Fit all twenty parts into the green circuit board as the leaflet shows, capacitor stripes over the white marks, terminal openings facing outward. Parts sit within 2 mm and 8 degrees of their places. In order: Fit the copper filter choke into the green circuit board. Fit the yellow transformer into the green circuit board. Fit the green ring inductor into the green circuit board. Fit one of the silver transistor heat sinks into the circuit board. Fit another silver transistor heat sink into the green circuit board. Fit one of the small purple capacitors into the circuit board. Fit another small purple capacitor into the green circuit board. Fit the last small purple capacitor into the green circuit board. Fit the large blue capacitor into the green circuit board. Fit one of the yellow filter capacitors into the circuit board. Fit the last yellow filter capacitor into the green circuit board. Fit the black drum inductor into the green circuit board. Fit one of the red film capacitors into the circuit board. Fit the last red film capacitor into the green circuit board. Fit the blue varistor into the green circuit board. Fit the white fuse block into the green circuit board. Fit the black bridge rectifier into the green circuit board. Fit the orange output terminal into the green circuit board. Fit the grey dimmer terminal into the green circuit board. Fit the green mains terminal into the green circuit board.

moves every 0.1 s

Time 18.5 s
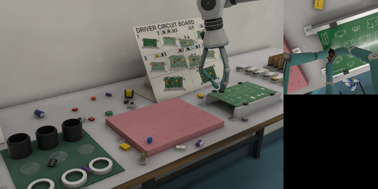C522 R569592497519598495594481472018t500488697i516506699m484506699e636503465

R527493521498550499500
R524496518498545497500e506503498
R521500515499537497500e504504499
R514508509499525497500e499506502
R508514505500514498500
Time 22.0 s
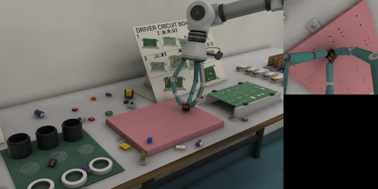C522 R537601478487596477455473415025t500482699i517508699m482508699e629507469

Ri505506500m495506500
R500498498i504504500m496504500
Ri502501500m498501500
hold
hold
R500494499
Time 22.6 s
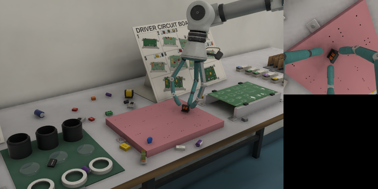C522 R537601478487596477455473415038t500475700i522513700m478513699e629507469

R501489499
R501485499
R500485498
R500489498
hold
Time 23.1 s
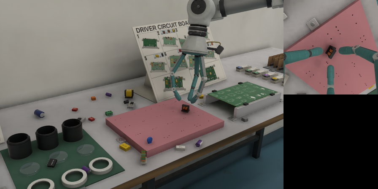C522 R537596478487596477455473415038t500475700i522513700m478513699e630507469

hold
R500498499
hold
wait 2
R500505498501500500500
R500512498502500499500
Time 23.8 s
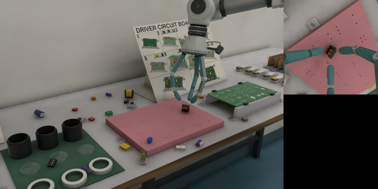C522 R537597478487597477455474415038t500475700i522513700m478513699e630507469

R500516498
R500514498502500499500t500503500i497499500m503499500
R500508499t500505500i496498500m504498500
Rt500505500i496498500m504498500
Rt500505500i496497500m504498500
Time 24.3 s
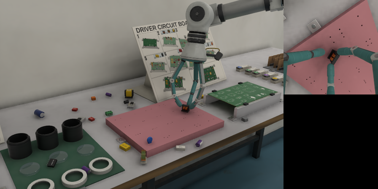C522 R537602478489597479454476414030t500480700i519511700m481511699e628508470

R500499498t500504500i496497500m504498500
Rt500501499i498499499m502499499
Rt500504498i493497497m507496497
Rt500505498i492496497m508496497
Rt500505499i492496498m508496498
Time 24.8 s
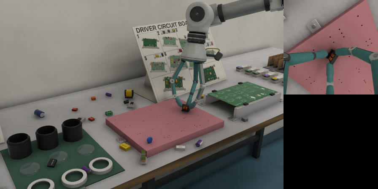C522 R537602478489597479454476414021t500486698i517508699m483508699e628508470

Ri492497498m508497498
hold
hold
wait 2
R501492499
R501486499
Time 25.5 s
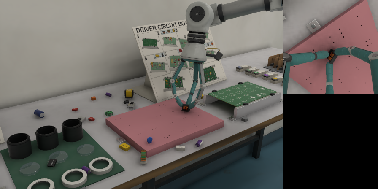C522 R537601478489597479454476414018t500488698i516506699m483506699e628507470

R502482500500499500500
R505483502500496500500
R513487508501490500500
R524491514502482499500
R537494523503473499500
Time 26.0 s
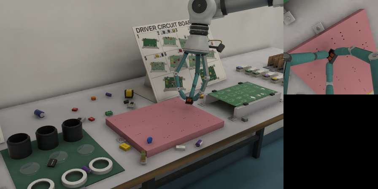C522 R539596480490597479461477411018t500488698i516506699m483506699e631506468

R547495529503465499500
R553495533503460499500
R555494534502458499500
R554494533500458498500
R553495532499459498500
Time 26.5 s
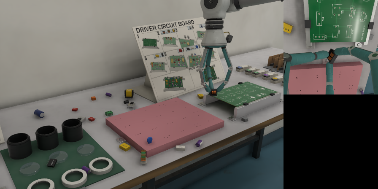C522 R563594495504598480518480404018t500488698i516506699m483506699e637503465

R546496528499464498500
R537497522499471499500
R525501514499480499500
R514506507499488499500
R506506502
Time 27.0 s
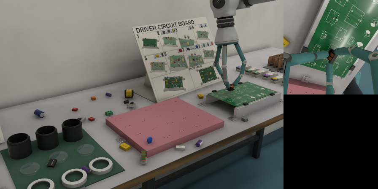C522 R579594504513597481554477419018t500488698i516506699m483506699e639502464

R502503500e500507500
Re501506501
hold
hold
hold
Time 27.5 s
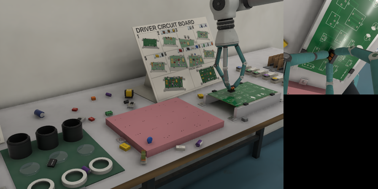C522 R580595505514597482555477420018t500488698i516506699m483506699e639504464

hold
hold
R501502498498500499500
R501504497496500499500
R501504497
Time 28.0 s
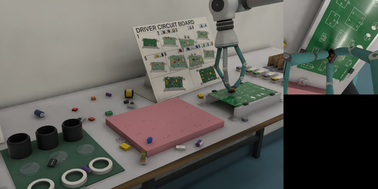C522 R580596504515597479555474421018t500488698i516506699m483506699e638504465

R501501498498500499500
R501499498
hold
hold
R501501498
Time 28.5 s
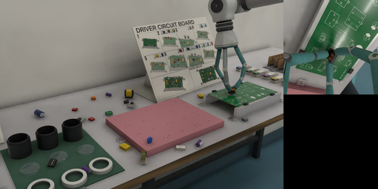C522 R580597504515596478555473421018t500488698i516506699m483506699e637504465

R501502498499500500500
R501502498
hold
hold
hold
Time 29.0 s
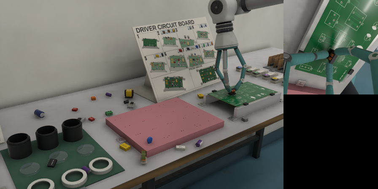C522 R580598504515596477555472421018t500488698i516506699m483506699e636505465

hold
R500500498
R500501499
R499501500t500498501i495500499m506500499
R498500501t500494501i499502500m502502500
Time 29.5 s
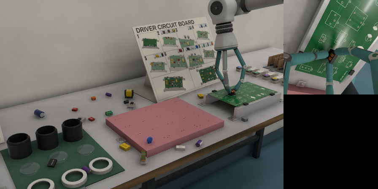C522 R580599504515596477555472421019t500487698i516506699m483507699e636505466

Rt500488502i505506501m496506501
R500498500t500489501i505506501m495506501
Ri505505501m495505501
Rt500498500i502502500m498502500
Rm499500500
Ri499499500m500499500
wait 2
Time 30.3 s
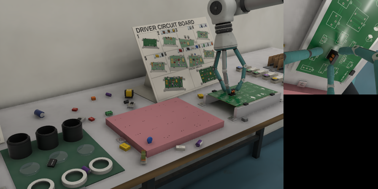C522 R580598505515596477555472421037t500475699i521512700m478512700e636505466

R500490498
R499482498
R496477497500499501500
R491479495501496501500t500497500i503501500m498501500
R479486492501491503500t500494500i506503500m495503500
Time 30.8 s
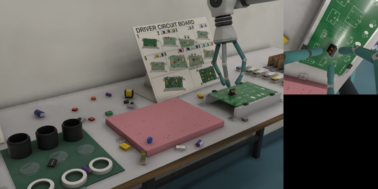C522 R578592504515596478557473422039t500474699i522513700m477513700e637504465

R466494488502486504500
R451499484503480505500
R441502481505476506500
R434503480505473507500e468508516
R432504480506472507500e464507516
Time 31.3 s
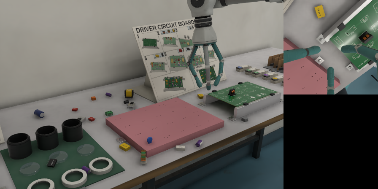C522 R555592498513598488581483444049t500469699i527515700m473515700e628507470

R431504480506472506500e460507515
R431504480506471505500e455507515
R430504481506471504500e453510513
R430504482507471504500e448508512
R430504482507472503500e448510509
